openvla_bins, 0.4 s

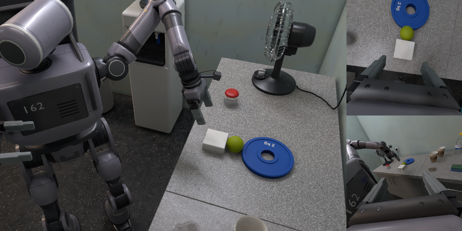R -397 68 823, 96 -6 28, 23 74 -63, 94. L 114 -12 1090, 38 77 51, -33 63 -70, 94. Camera 888, 0 -73 -68

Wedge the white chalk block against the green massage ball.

128 128 128 128 128 128 255 127 127 128 128 128 128 255
